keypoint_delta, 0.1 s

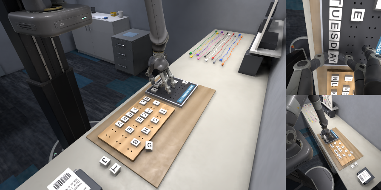R 77 526 811, 0 100 0, 81 0 -59, 29, tips 0 -27 175, 30 95 176, 0 25 177, -30 101 174. Camera 1373, -1 60 80, 100 2 0

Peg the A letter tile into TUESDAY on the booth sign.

R500505500512500492488500509t500507498i500500500m500490497r500506496
